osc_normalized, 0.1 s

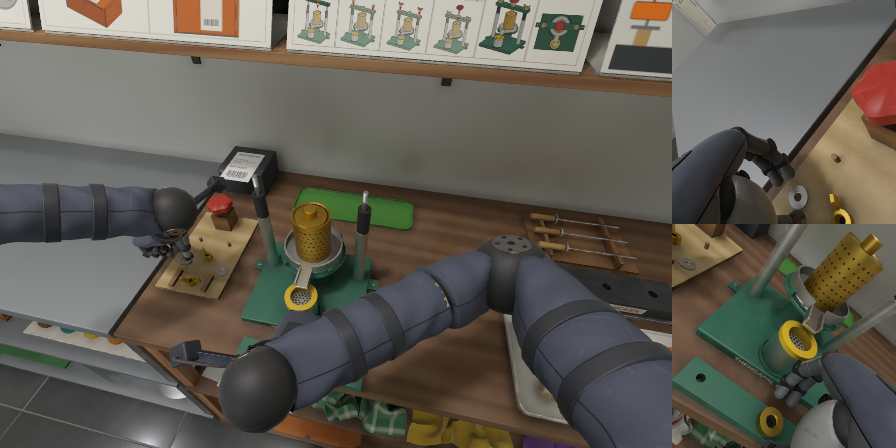R 324 95 47, 0 0 -100, 99 -13 0, 41, tips 15 19 124, 24 75 125, 6 75 125, -10 40 66, -21 39 59. L 509 385 33, 0 0 -100, -43 -90 0, 31, tips 15 -24 124, 23 -70 125, 6 -70 125, -10 -40 66, -22 -39 59. Base. Camera 130 9 572, 68 8 -73, 11 -99 0

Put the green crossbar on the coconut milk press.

[0.002, -0.005, -0.041, 0.000, 0.000, -0.005, 0.15, 0.000, 0.000, 0.000, 0.000, 0.000, 0.000, 0.000, 0.000, 0.000, 0.000, 0.000, 0.000, 0.000, 0.000, 0.000, 0.000, 0.000, 0.000, 0.000, 0.000, 0.000, 0.35, 0.000, 0.000, 0.000, 0.000, 0.000, 0.000, 0.000, 0.000, 0.000, 0.000, 0.000, 0.000, 0.000, 0.000, 0.000, 0.000, 0.000, 0.000]
